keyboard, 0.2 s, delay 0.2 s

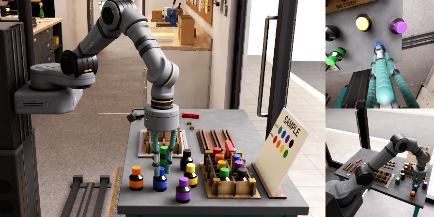R 3 554 1150, -1 100 0, 52 1 -85, 26. Base. Camera 620, 1 30 95, 100 -2 0

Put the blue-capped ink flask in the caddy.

> d1 r14 w1 x5
